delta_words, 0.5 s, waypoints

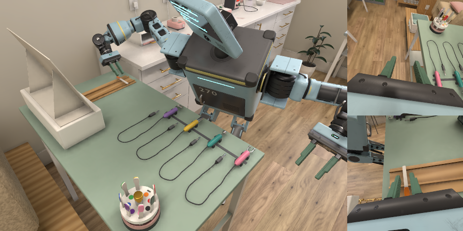R -307 624 1146, 53 66 -52, -67 -4 -74, 24. L 381 513 395, -63 65 -43, -56 0 83, 47. Base. Camera 685, 0 63 77, 100 0 0

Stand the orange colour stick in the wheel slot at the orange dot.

R left 2 down 8 away 3 tipaway 2 cw 2 tipright 2 L right 0 B500500500
